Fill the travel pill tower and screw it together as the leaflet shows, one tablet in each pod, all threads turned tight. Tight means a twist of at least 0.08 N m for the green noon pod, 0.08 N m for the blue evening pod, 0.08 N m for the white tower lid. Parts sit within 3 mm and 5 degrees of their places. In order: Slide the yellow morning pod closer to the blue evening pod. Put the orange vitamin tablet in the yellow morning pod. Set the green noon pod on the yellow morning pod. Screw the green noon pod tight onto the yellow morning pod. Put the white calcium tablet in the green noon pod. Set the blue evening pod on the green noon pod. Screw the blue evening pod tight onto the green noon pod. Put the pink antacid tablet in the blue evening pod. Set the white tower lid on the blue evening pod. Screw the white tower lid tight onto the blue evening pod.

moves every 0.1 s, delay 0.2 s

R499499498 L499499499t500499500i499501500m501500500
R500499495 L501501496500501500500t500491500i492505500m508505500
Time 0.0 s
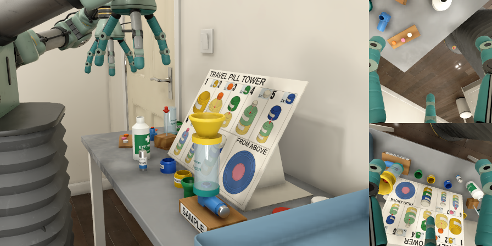C513 R475507426500600500477500597142t500418647i571541647m429541647e485470361 L443518516500600500523500403142t500582647i571459647m429459647e402488564

R503498491 L505504492500503500500t500488500i490506500m510506500
R507497481 L512510483500507500500t500489500i490505500m510506500
R513496469 L520518473500511500500t500492500i491505500m509505500
R519495457 L528526463500516500500t500494500i490505500m510506500
R523494448 L534533456500519500500t500495500i490506500m510505500
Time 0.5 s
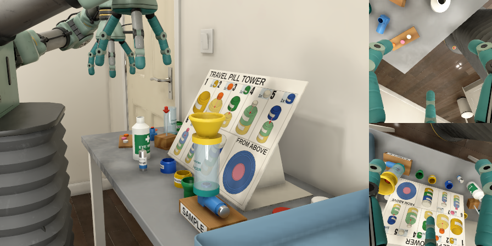C513 R476506423500600500477500597142t500418647i571541647m429541647e484470355 L446520513500600500518500402122t500569647i560465647m440466647e407489563

R524494446 L538536451500521500500t500495500i491506500m510505500
R523494449 L539538450500522499500t500493500i490506500m510506500
R518495458 L540539449500523499500t500492500i490506500m510506500
R512496469 L539539450500523499500t500492500i490506500m510506500e552523463
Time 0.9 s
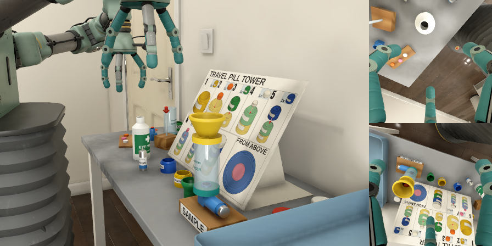C513 R484505407500600500477500597142t500418647i571541647m429541647e479469339 L457531499499600500497500400099t500562647i548472647m452472647e425494555

R507497482 L540539450500523499500t500492500i490506500m510506500e550523459
R503498491 L540539450499523499500t500492500i490506500m510506500e546524457
L540539450499523500500t500492500i495503500m505503500
L540539450499523500500t500489500i496502500m504503500
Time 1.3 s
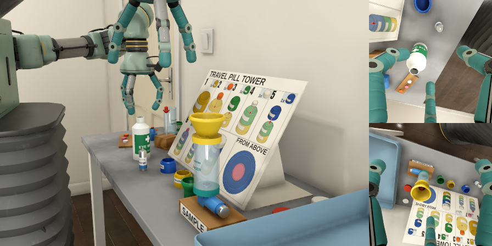C513 R488504397499600500477500597142t500418647i571541647m429541647e475469332 L471544483499600501471500404074t500552647i536479647m464479647e442501542

L540539451500522499500t500488500
L540539451500522499500t500497499i494503498m506504498
L537537453500521499500t500491497i485508495m515508495
L534533457500520499500t500496499i497502499m503501499e523520453
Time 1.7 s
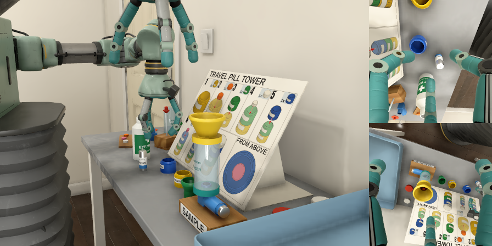C513 R489504396500600500477500597142t500418647i571541647m429541647e475469332 L487559464499600500444500417056t500538647i530483647m470483647e455507526

L527526466499516499500t500491498i494504498m506503498e517515462
L519519476499512499500t500501502i508496503m492495503e511514472
L512511486i507496502m493496502e507506482
Le503505491
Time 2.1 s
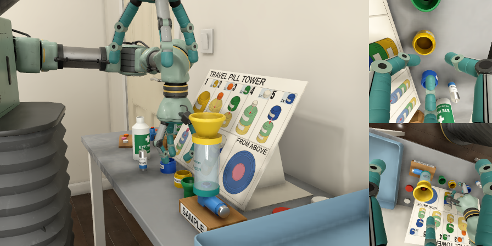C513 R489504396500600500477500597142t500418647i571541647m429541647e475469332 L497569451499600500429500430041t500532645i524487645m477486645e461512512

L501500498500501499500t500501500
hold
hold
hold
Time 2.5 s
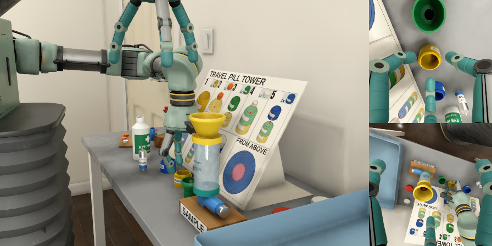C513 R489504396500600500477500597142t500418647i571541647m429541647e475469332 L498571449500600500427500431053t500535647i530483646m470483646e462513510

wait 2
R498498502 L498498501
R497497502
L498497501
L498498501
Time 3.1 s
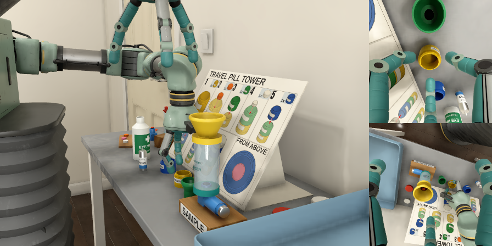C513 R489504396500600500477500597142t500418647i571541647m429541647e475469332 L498571449500600500427500432053t500535647i530483646m470483646e462513510

hold
hold
L500506502
L501512502
L500517502
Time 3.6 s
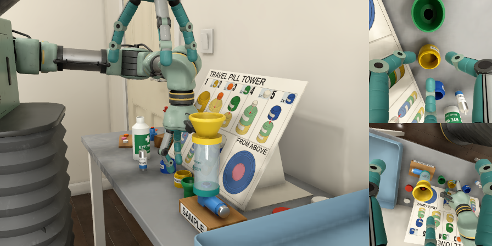C513 R488504396500600500477500597142t500418647i571541647m429541647e475469332 L498572450500600500427500432053t500535647i530483646m470483646e462513510

L500516501
L499514501
L499510500
L498505501
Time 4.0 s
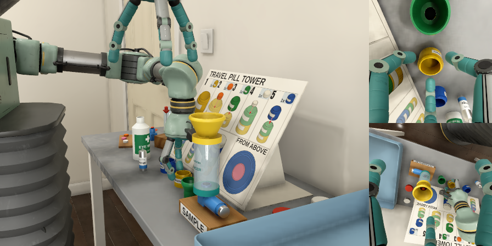C513 R488504396500600500477500597142t500418647i571541647m429541647e475469332 L499577450500600500427500432053t500535647i530483646m470483646e462516510

hold
hold
hold
L499499500t500495500i496502500m504502500
hold
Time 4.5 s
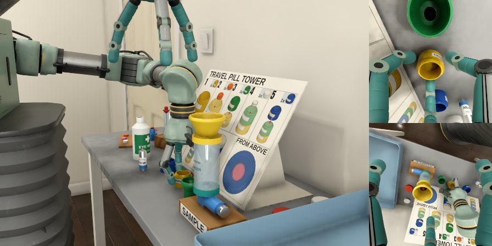C513 R488504396500600500477500597142t500418647i571541647m429541647e475469332 L499578450500600500427500432053t500535647i530483646m470483646e461517510

Lt500495500i496502500m504502500
Lt500495500i496502500m504503500
Lt500495500i496502500m504503500
Lt500495500i496502500m504503500
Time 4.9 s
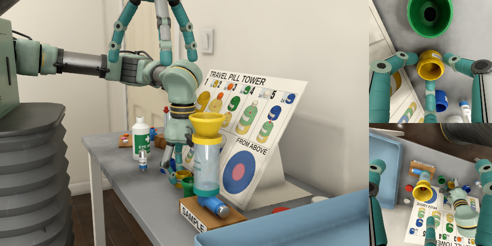C513 R488504396500600500477500597142t500418647i571541647m429541647e475469332 L499578450500600500427500432043t500529647i526485646m474485646e462517509

Lt500495498i494503498m506503498
Lt500487494i483510492m517510492
Lt500479490i473516485m527516485
Lt500477489i472517483m529517483
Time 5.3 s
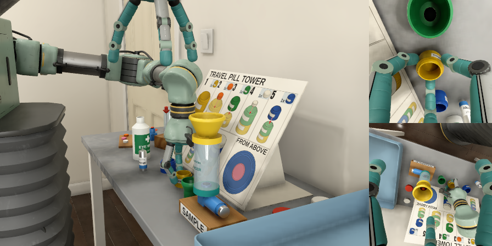C513 R488504396500600500477500597142t500418647i571541647m429541647e475469332 L499578450500600500427500432038t500526646i524486646m477486646e462517509

hold
Lm527516484
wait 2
L498496501
L497493501500497500500
L493490502500489500500
L489489503500479500500
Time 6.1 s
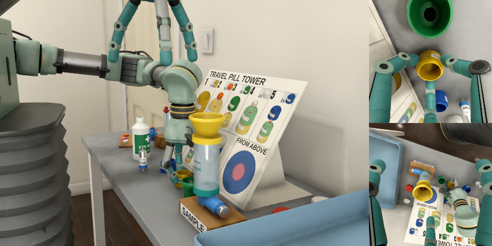C513 R488504396500600500477500597142t500418647i571541647m429541647e475469332 L498578450500600500428500431037t500526646i523486646m477487646e462517510

L482491504500464500500e495511508
L476494505500452500500
L472497505500446500500
L473499506500448500500
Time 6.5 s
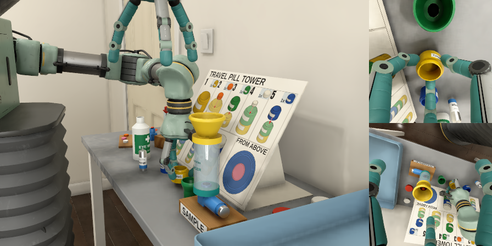C513 R488504396500600500477500597142t500418647i571541647m429541647e475469332 L495575450500600500448500414037t500526646i523486646m477487646e460519512

L479500504500458500500
L485500503500470500500
L491499502500482500500
hold
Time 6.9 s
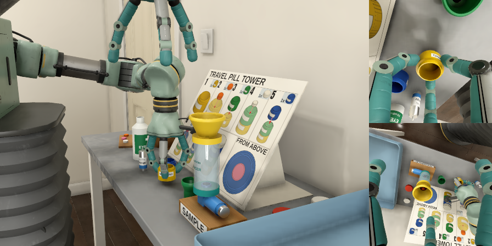C513 R488504396500600500477500597142t500418647i571541647m429541647e475469332 L487575452500600500505500400037t500526646i523486646m477487646e458524515

hold
hold
Lt500478490i473518484m528515484
hold
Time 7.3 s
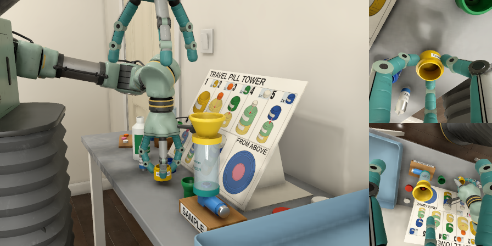C513 R488504396500600500477500597142t500418647i571541647m429541647e475469332 L486575452500600500512500401037t500526646i523486646m477487646e457525516

L499502500
L499507500
L499510500
L499509501e499503500
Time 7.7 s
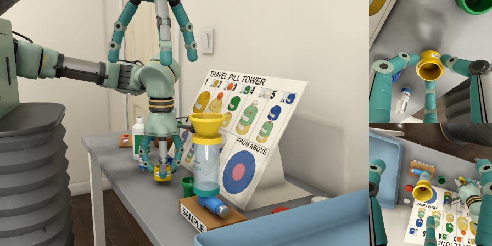C513 R488504396500600500477500597142t500418647i571541647m429541647e475469332 L486576452500600500512500401037t500526646i524486646m477486646e457525516

L499506501e500499501
hold
Lt500489496i485509494m515509494
Lt500500501i499500500m500500501
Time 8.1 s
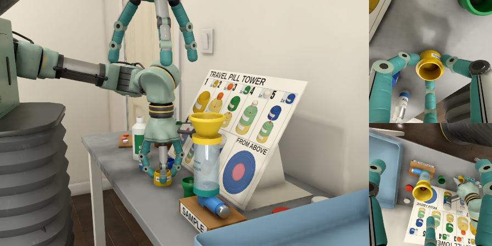C513 R488504396500600500477500597142t500418647i571541647m429541647e475469332 L486579452500600500512500401037t500526646i524486646m478486646e457526516

Lt500501500i501499500m499499500
Lt500502500i502499500m498499500
Lt500503499i503499499m497498499
Lt500506500i504498500m495497500
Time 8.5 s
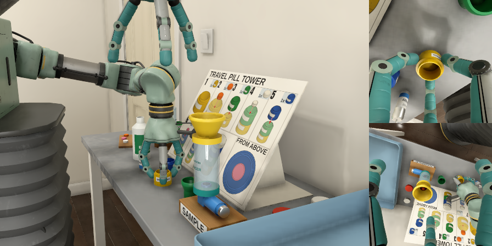C513 R488504396500600500477500597142t500418647i571541647m429541647e475469332 L486579452500600500512500401043t500529646i526485646m475485646e457525516

Li504498500m495498500
hold
hold
Lt500501500
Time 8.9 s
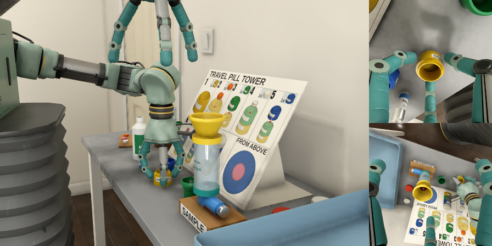C513 R488504396500600500477500597142t500418647i571541647m429541647e475469332 L486579452500600500512500401052t500534646i530483646m470483646e457526516

L499495500
L499489500
L499483500
L498479500
L498481500
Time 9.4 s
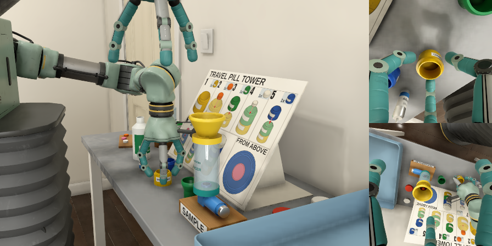C513 R488504396500600500477500597142t500418647i571541647m429541647e475469332 L486577452500600500512500401053t500535646i530483646m470483646e457524516

L498487501
hold
L499497501
hold
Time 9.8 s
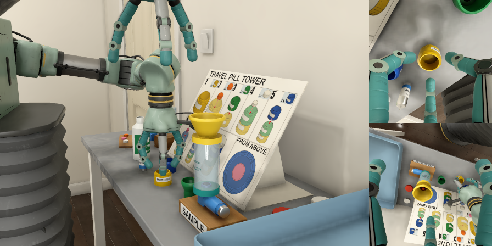C513 R488504396500600500477500597142t500418647i571541647m429541647e475469332 L486572452500600500512500401053t500535646i530483646m470483646e458521516

hold
Lt500503501i502498501m498499501
Lt500514504i512493504m488493504
Lt500531504i526485504m475485504
Lt500535500i533481500m469482500
Lt500531496i529483496m471483496
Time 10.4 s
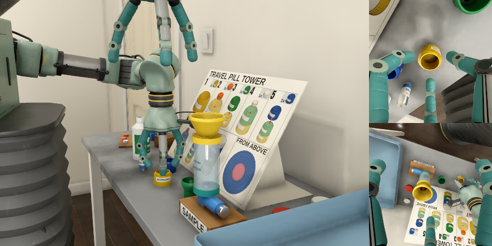C513 R488504396500600500477500597142t500418647i571541647m429541647e475469332 L486572452500600500512500401070t500544649i537478649m463479649e458521516

Li517490496
hold
Lt500504499
hold
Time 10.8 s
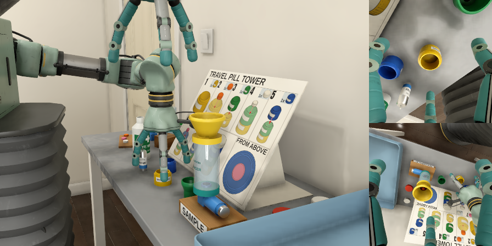C513 R488504396500600500477500597142t500418647i571541647m429541647e475469332 L486572452500600500512500401142t500580647i570460647m431460647e458521516

Lt500501500m499500500
L498496503500498500500t500487500i493504500m507505500
L496492507500495500500i490506500m511506500
L493483516500488500500t500489500i491505500m510506500
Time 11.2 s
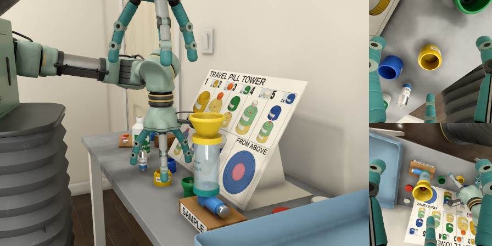C513 R488504396500600500477500597142t500418647i571541647m429541647e475469332 L486572452500600500512500401142t500579647i569460647m431460647e458521516

L489473526500479500500t500493499i491505499m509505499
L485463536500470500500t500494500i491505500m510506500
L482454545500463500500t500495500i491505500m510506500e480484537
L480449550500459500500t500495500i490506500m511506500e476475541
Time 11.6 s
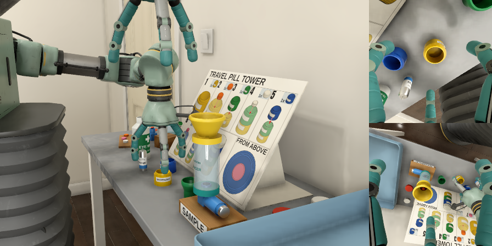C513 R489504396500600500477500597142t500418647i571541647m429541647e475469332 L484566458500600500527500404116t500566647i557467647m443467647e455517523

L479447553500456500500t500493500i490506500m510506500e473470541
L477451555500454500500t500492500i490506500m510506500e467469544
L476457558500452500500t500492500i490506498m510506496e462472544
L475468562500449500500t500492500i490506494m510506492e456482543
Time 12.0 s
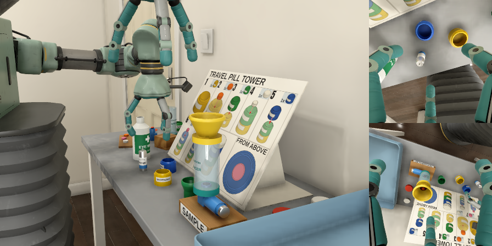C513 R488504397500600500477500597142t500418647i571541647m429541647e475469332 L477548476500600500573500432089t500558647i544475647m457475647e446508537

L474479566500445501500t500492500i490506490m511506488e448487545
L472489569500442501500t500491500i489506488m511506490e443495544
L471494571500440501500t500488494i490506492m510506494
L471499571501440500500t500488490i490505496m509505498e435501536
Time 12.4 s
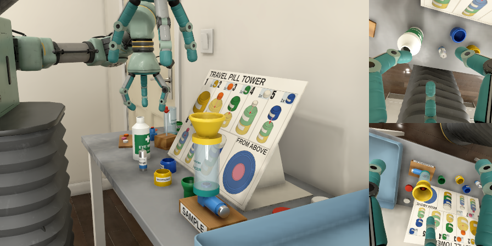C513 R488504397500600500477500597142t500418647i571541647m429541647e475469332 L469540498500600499599500486060t500547647i530483637m472484635e430503552

L472504570501441500500t500488487i492505498e436503532
L473513567501443500500t500489491m504502499e436507526
L475523563500447501500t500491495e442514519
L476535558500451501500t500493499
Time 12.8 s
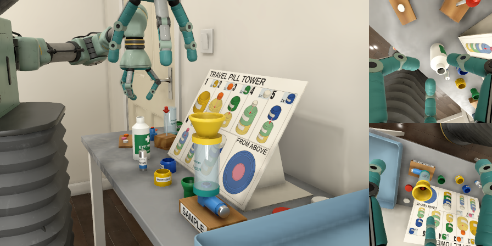C513 R488504397500600500477500597142t500418647i571541647m429541647e475469332 L460541521501600500586500552035t500531634i520489633m480488633e408504564

L478544553500455500500t500495500
L479552550501457500500t500498501
L480554549501458500500t500497500
R499499499 L481553547501460500500t500498500
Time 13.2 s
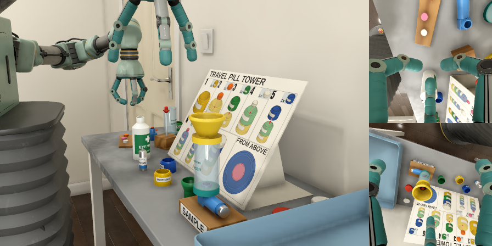C513 R488504397500600500477500597142t500418647i571541647m429541647e475468332 L453552538500600499552501585029t500524633i519489632m481489632e390511568

L482548543501463500500
L485539534501470500500
L489528525501478500500
L493517515500486500500
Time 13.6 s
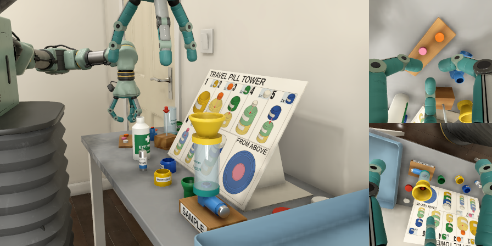C513 R488504397500600500477500597142t500418647i571541647m429541647e475468332 L447570554500600500509500600028t500522633i519489632m481489632e378514569

L496508507
hold
hold
hold
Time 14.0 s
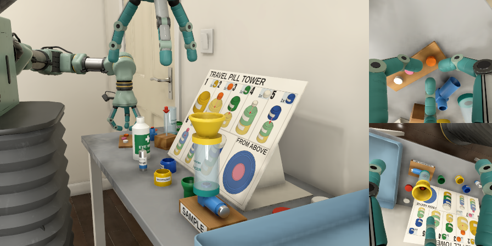C513 R488504397500600500477500597142t500418647i571541647m429541647e476468332 L445576559500600499493501600028t500522633i519489632m481489632e376514569

hold
hold
L500498498
L500498497
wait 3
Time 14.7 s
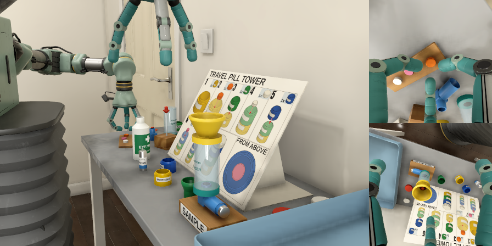C513 R488504397500600500477500597142t500418647i571541647m429541647e476468332 L445576559500600500493500600028t500522633i519489632m481489632e376514569

hold
L499502500
L499506500
L499509500
L499510500
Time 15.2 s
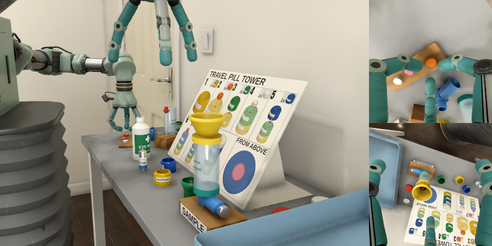C513 R488504397500600500477500597142t500418647i571541647m429541647e476468332 L445577559500600500493500600028t500522633i519489632m481489632e376514569

L499509499
L499506499
L499503499
hold
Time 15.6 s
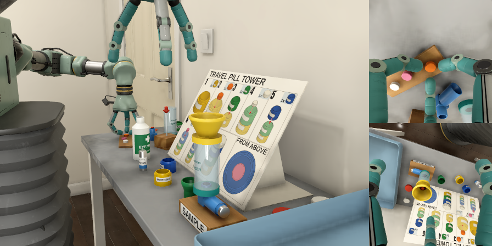C513 R488504397500600500477500597142t500418647i571541647m429541647e476468332 L445581559500600499493501600028t500522633i519489632m481489632e376515569

hold
hold
Lt500495500i496502500m504503500
hold
Lt500496500i496502500m504502500
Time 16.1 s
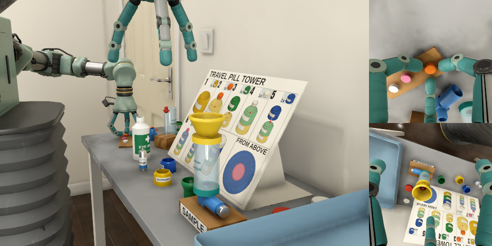C513 R488504397500600500477500597142t500418647i571541647m429541647e476468332 L445581559500600499493500600026t500521633i519490632m482489632e376515569

Lt500496500i496502500m504502500
Lt500496500i496502500m504502500
Lt500496500i496502500m504502500
Lt500496500i496502500m504503500
